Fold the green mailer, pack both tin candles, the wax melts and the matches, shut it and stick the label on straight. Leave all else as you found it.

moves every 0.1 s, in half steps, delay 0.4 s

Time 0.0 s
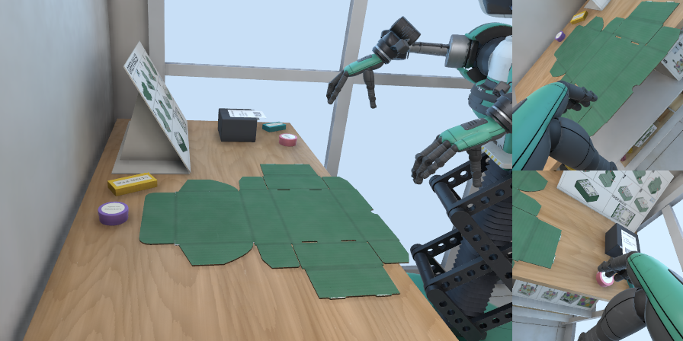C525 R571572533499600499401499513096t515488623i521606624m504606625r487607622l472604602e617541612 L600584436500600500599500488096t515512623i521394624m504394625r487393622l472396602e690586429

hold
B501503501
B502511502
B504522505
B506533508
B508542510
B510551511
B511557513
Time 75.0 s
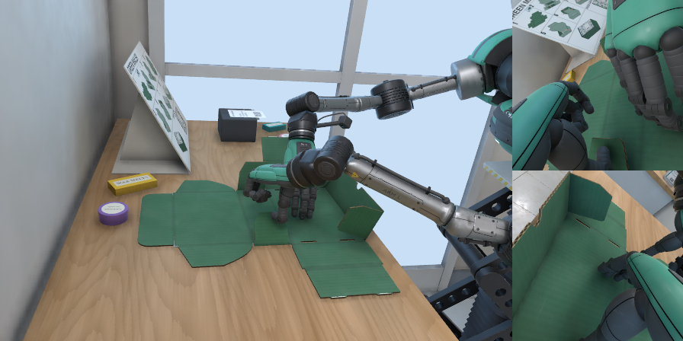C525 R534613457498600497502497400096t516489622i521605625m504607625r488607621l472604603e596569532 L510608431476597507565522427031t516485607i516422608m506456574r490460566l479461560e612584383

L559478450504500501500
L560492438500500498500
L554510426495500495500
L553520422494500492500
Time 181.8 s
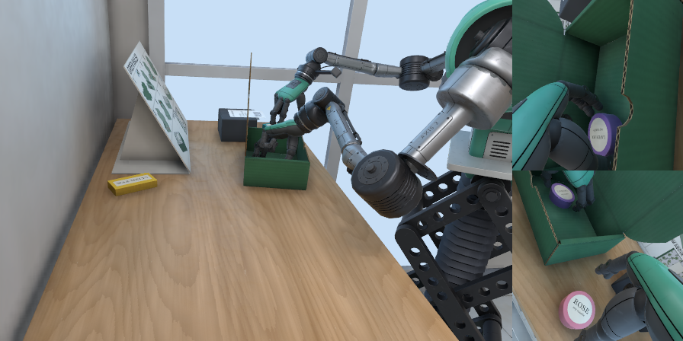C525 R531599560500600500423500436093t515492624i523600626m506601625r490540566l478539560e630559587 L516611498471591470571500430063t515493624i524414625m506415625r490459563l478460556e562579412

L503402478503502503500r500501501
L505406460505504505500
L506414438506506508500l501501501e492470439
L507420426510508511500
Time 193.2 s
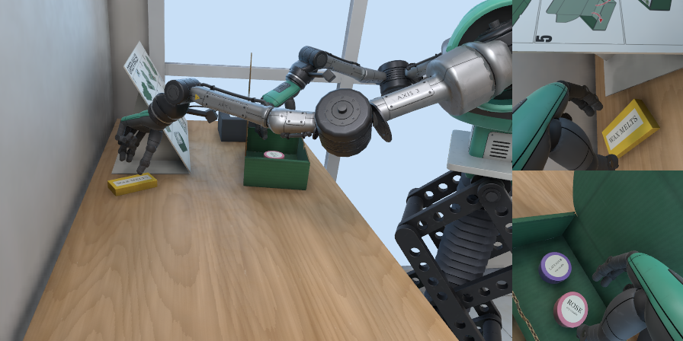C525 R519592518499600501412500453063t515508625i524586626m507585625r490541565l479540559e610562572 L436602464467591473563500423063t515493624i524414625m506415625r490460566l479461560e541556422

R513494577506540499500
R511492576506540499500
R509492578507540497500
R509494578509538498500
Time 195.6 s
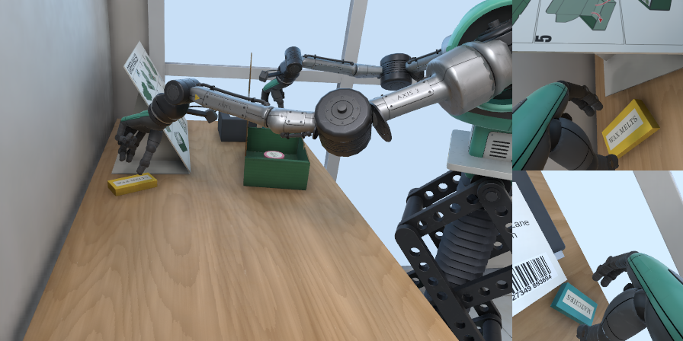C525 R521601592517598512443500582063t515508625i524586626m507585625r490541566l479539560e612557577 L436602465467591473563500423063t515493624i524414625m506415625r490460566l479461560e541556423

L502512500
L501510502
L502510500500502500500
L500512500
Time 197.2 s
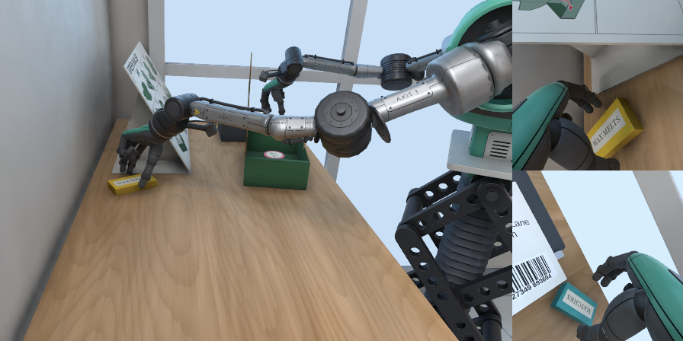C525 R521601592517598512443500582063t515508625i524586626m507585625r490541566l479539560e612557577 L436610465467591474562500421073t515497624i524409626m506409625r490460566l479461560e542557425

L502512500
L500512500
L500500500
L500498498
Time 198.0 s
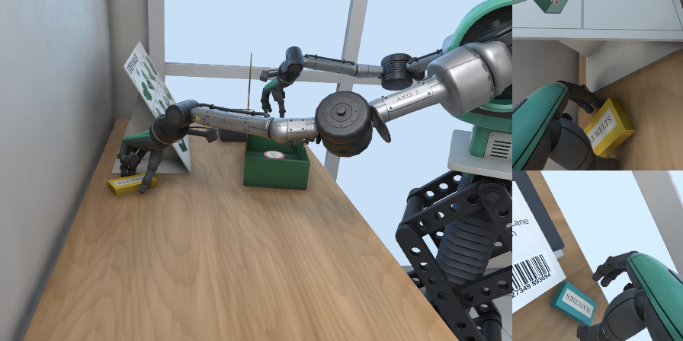C525 R521601592517598512443500582063t515508625i524586626m507585625r490541566l479539560e612557577 L436613465467591474562500421073t515497624i524409625m506409625r490460566l479461560e542558426

L500498500
L500496500
hold
hold
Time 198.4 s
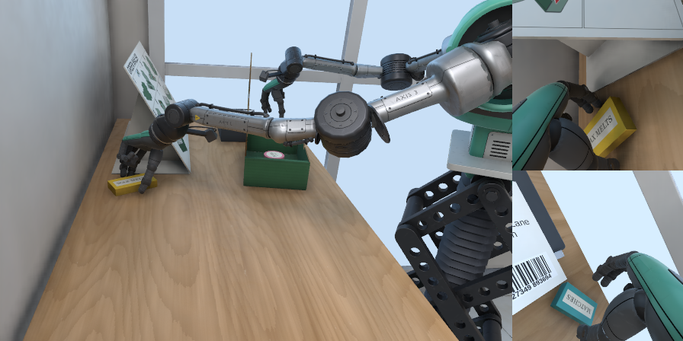C525 R521601592517598512443500582063t515508625i524586626m507585625r490541566l479539560e612557577 L436613465467591474562500421073t515497624i524409625m506409625r490460566l479461560e542558426

hold
L500498500t500494500i500505500m500505500
hold
Lt500494500m500505500
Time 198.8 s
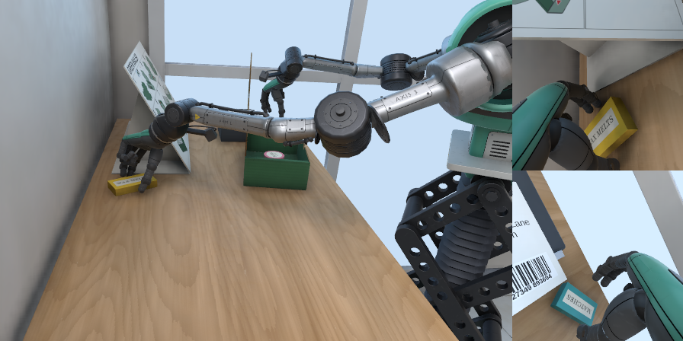C525 R521601592517598512443500582063t515508625i524586626m507585625r490541566l479539560e612557577 L436613465467591474562500421073t515497624i524409625m506409625r490460566l479461560e542558426

Lt500495500i500505500m500505500
Lt500495500i500505500m500505500
Lt500495500i500505500m500505500
Lt500496500i500505500m500505500
Lt500496500i500505500m500505500
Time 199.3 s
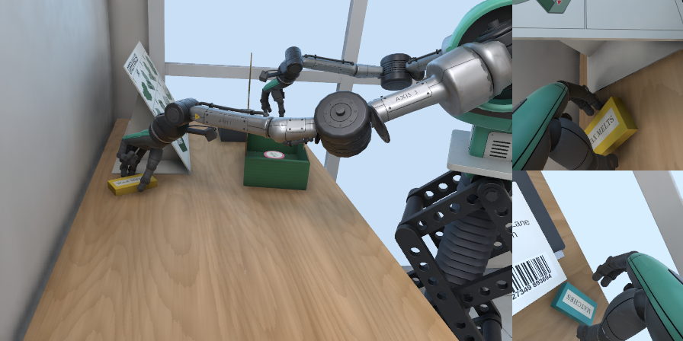C525 R521601592517598512443500582063t515508625i524586626m507585625r490541566l479539560e612557577 L436612465467591474562500421063t515491624i524413625m506414625r490460566l479461560e542558426

Lt500496500i500505500m500505500
Lt500496500i500505500m500505500
Lt499500500i500501500m500501500
Lt500495500i500502500m500502500l500500499
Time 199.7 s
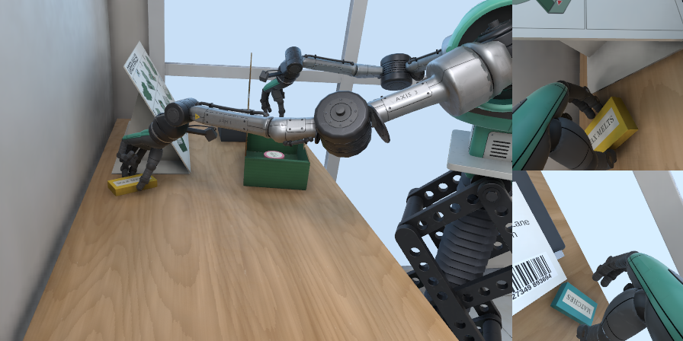C525 R521601592517598512443500582063t515508625i524586626m507585625r490541566l479539560e612557577 L436612465467591474562500421052t515486624i524419625m506419625r490460566l479461560e542558426

Lt501489499i499504499m500503499r500500497l500500497
Lt501486498i499506499m500505498l501500497
Lr500500497
Lt501486498i500507499m500507498r500500497l501499497
L500488500t501487498i500508499
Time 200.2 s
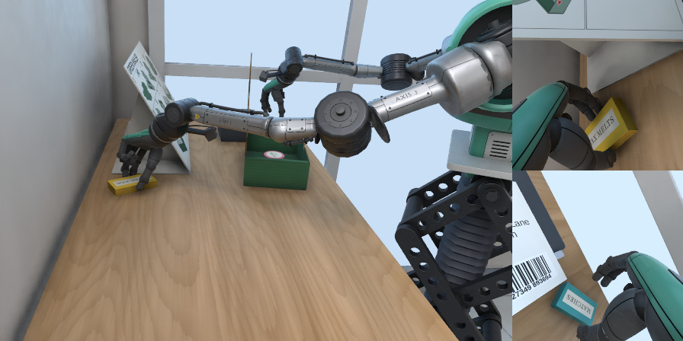C525 R521601592517598512443500582063t515508625i524586626m507585625r490541566l479539560e612557577 L436612465467591474562500421048t515486624i524423626m506423625r490460566l479461560e542558426

L500466500r500500497
L500448498r500500497l500500498
L500440498
L500454498i499507499r500499498l500500498
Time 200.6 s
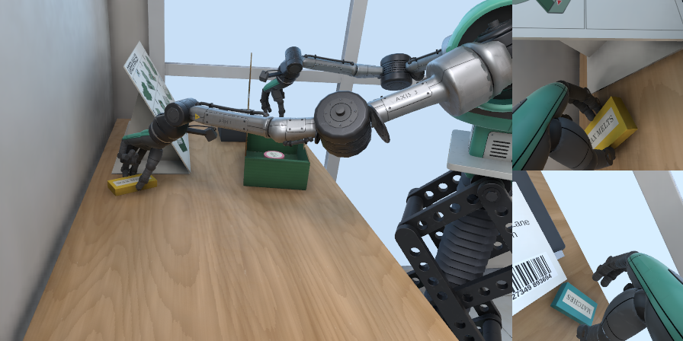C525 R521601592517598512443500582063t515508625i524586626m507585625r490541566l479539560e612557577 L436612465467591474562500421045t515483624i524423625m506423625r490460562l479461556e542558426

L500474500
hold
Lr499499499l500499499
hold
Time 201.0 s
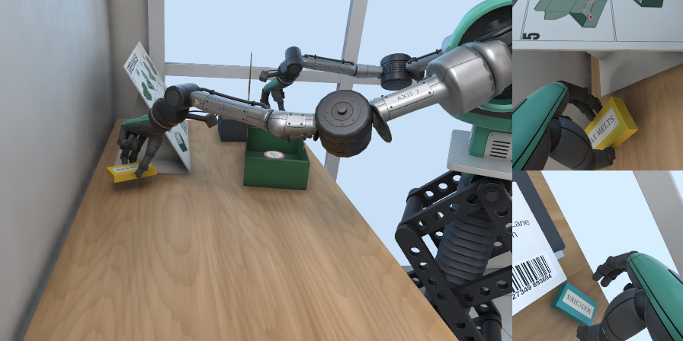C525 R521601592517598512443500582063t515508625i524586626m507585625r490541566l479539560e612557577 L436604465467591474562500421045t515483624i524424625m506423625r490460559l479460553e541556423

L513480495499502498500
L536444486495504497500r500499499l500499499
L556414478491506494500
L567406477491506494500
L571408477492506492500r500499499
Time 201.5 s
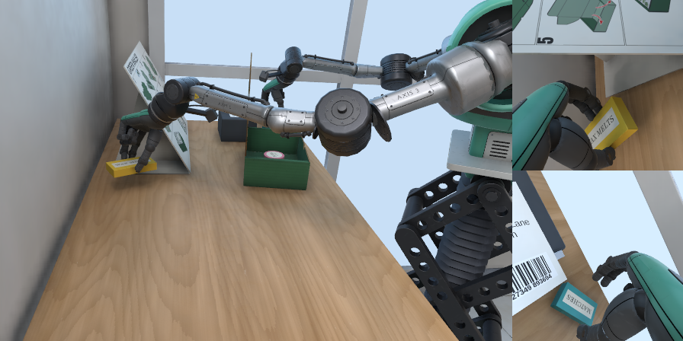C525 R521601592517598512443500582063t515508625i524586626m507585625r490541566l479539560e612557577 L436601465467591474562500422045t515483624i524424625m506423625r490459557l479459552e541556423

L575414478491506494500
L580418482491508494500
L584422483491508494500
L588424483493508494500
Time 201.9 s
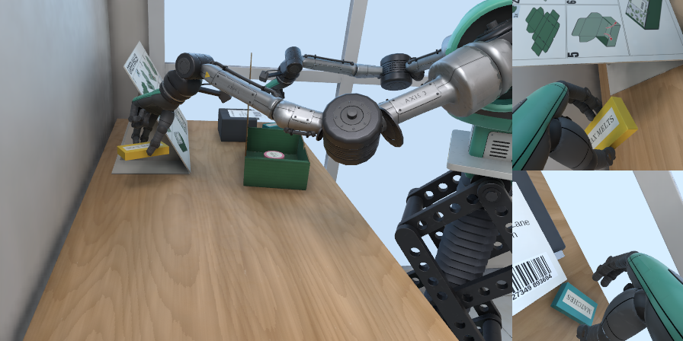C525 R521601592517598512443500582063t515508625i524586626m507585625r490541566l479539560e612557577 L445587461469590471559495419045t515483624i524424625m506423625r490458556l478458551e543556412

L591428486495510495500
L597434490495512495500
L600438492495512495500e514476458
L603446497497512497500
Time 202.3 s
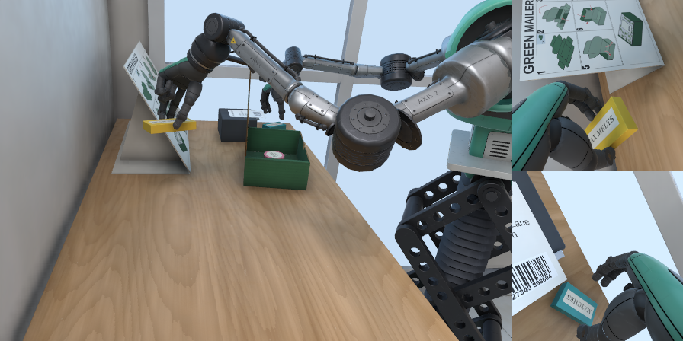C525 R521601592517598512443500582063t515508625i524586626m507585625r490541566l479539560e612557577 L459573458470590468555489417045t515483624i524424625m506423625r490457556l478458551e545553401

L606454504497514497500
L610466513499516498500
L610478521500518498500
L606500531502522499500
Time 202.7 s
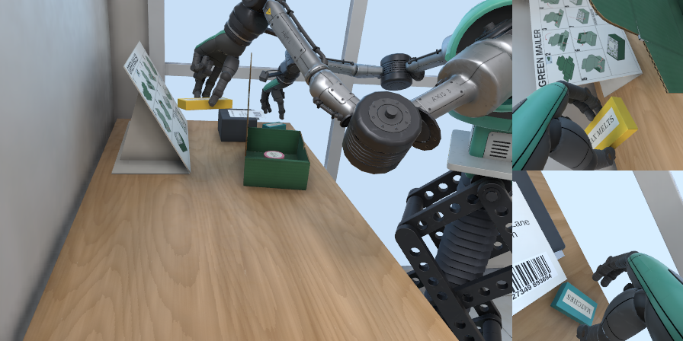C525 R521601592517598512443500582063t515508625i524586626m507585625r490541566l479539560e612557577 L477559456469589467549485414045t515483624i524424625m506423625r490457556l478458551e548549392

L597518543506524499500
L583540556508524500500
L565558564508524500500
L545572570511522498500
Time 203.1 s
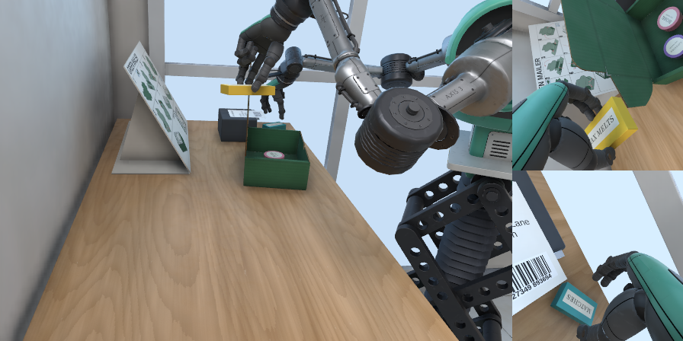C525 R521601592517598512443500582063t515508625i524586626m507585625r490541566l479539560e612557577 L501550458466589469538483409045t515483624i524424625m506423625r490457556l478458551e552547386

L527578570511520498500
L512582571512520501500
L500586570512518501500
L493588566510516500500
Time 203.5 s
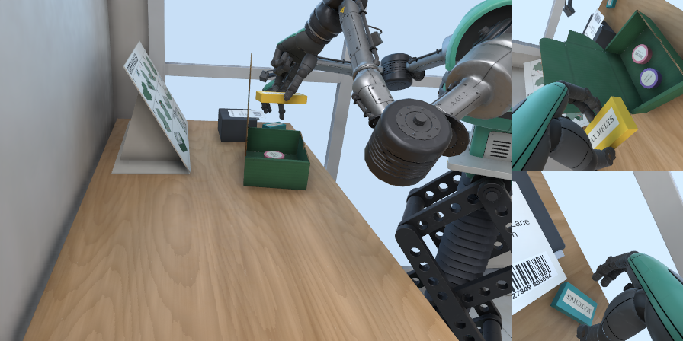C525 R521601592517598512443500582063t515508625i524586626m507585625r490541566l479539560e612557577 L518557469461590480522488403045t515483624i524424625m506423625r490457556l478458551e555551385

L489588563510514500500
L490588551508512502500
L493584531506508501500
L495576513
